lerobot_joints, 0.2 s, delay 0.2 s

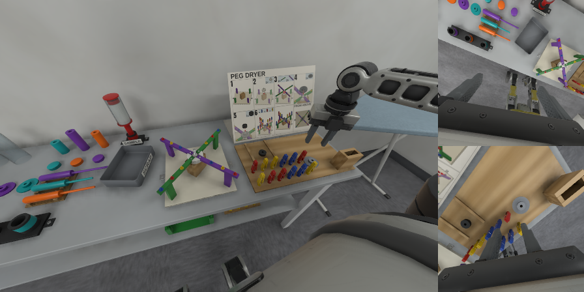R joints 72 98 -76 108 91 -86 -128, 314 -487 134, 0 0 -100, -67 -75 0, 40. L joints 142 37 -116 79 -52 106 -142, 437 230 425, 0 0 -100, 0 -100 0, 110. Torso joints 380. Base. Head -24 45. Camera 114 -33 475, 65 -29 -71, -41 -91 0
{"right_j1.pos": 71.5, "right_j2.pos": 98.3, "right_j3.pos": -75.6, "right_j4.pos": 108.3, "right_j5.pos": 91.4, "right_j6.pos": -85.6, "right_j7.pos": -127.9, "right_grip.pos": 36, "left_j1.pos": 141.9, "left_j2.pos": 36.6, "left_j3.pos": -116.2, "left_j4.pos": 78.8, "left_j5.pos": -52.2, "left_j6.pos": 105.6, "left_j7.pos": -142.2, "left_grip.pos": 100, "t1.pos": 379.6, "forward.pos": 0.0, "left.pos": 0.0, "turn_left.pos": 0.0, "pan.pos": -24.0, "tilt.pos": 44.9}

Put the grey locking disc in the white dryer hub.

{"right_j1.pos": 71.6, "right_j2.pos": 99.3, "right_j3.pos": -85.7, "right_j4.pos": 101.7, "right_j5.pos": 89.8, "right_j6.pos": -75.8, "right_j7.pos": -137.2, "right_grip.pos": 36, "left_j1.pos": 141.9, "left_j2.pos": 36.6, "left_j3.pos": -116.2, "left_j4.pos": 78.8, "left_j5.pos": -52.2, "left_j6.pos": 105.6, "left_j7.pos": -142.2, "left_grip.pos": 100, "t1.pos": 379.8, "forward.pos": 0.1, "left.pos": 0.0, "turn_left.pos": 0.0, "pan.pos": -24.0, "tilt.pos": 44.9}
